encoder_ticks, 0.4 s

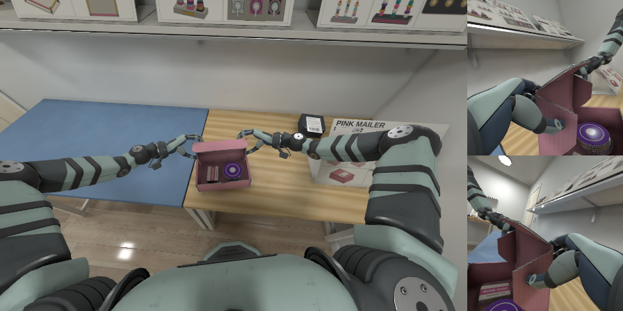R joints 102 44 30 95 -44 -22 -52, 511 -87 182, -9 79 -60, 67 50 55, 52, tips 12 7 105, 18 73 105, 4 72 105, -10 73 102. L joints 102 45 33 95 -42 -24 -53, 510 92 181, -10 -79 -60, -68 50 -54, 53, tips 13 -7 104, 18 -72 105, 4 -72 105, -11 -73 102. Torso joints 772. Base. Head -6 55. Camera 128 -8 674, 57 -6 -82, -10 -99 0
3213,2546,2394,3125,1545,1793,1453,52,12,7,105,18,73,105,4,72,105,-10,73,102,3205,2566,2419,3124,1575,1773,1448,53,13,-7,104,18,-72,105,4,-72,105,-11,-73,102,772,0,0,2048,1981,2675

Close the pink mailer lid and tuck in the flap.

3189,2561,2364,3176,1475,1827,1281,52,14,8,105,18,72,105,4,73,105,-11,72,102,3182,2583,2388,3179,1506,1809,1279,52,14,-7,105,18,-73,105,4,-73,105,-11,-73,102,772,0,0,2048,1981,2675
